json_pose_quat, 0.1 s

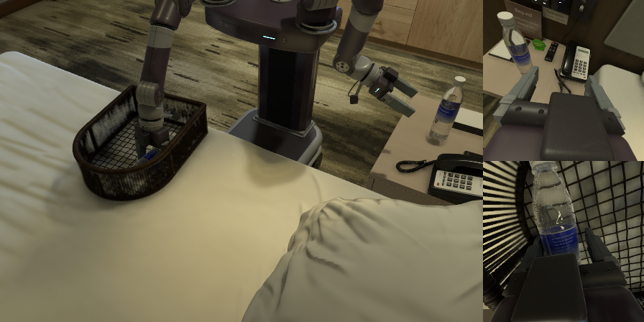R 619 -64 26, 22 4 -98, -1 -100 -4, 81. L 162 544 193, -17 88 -44, 98 20 1, 94. Camera 1276 675 912, -62 -39 -68, -53 85 -1
{"right": {"position": [0.619, -0.064, 0.026], "rotation": [0.020, -0.994, 0.008, -0.108], "gripper": 0.081}, "left": {"position": [0.162, 0.544, 0.193], "rotation": [0.404, -0.536, -0.660, -0.338], "gripper": 0.094}}

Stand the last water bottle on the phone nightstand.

{"right": {"position": [0.618, -0.064, 0.024], "rotation": [0.020, -0.994, 0.008, -0.107]}, "left": {"position": [0.166, 0.544, 0.194], "rotation": [0.401, -0.542, -0.655, -0.341]}}
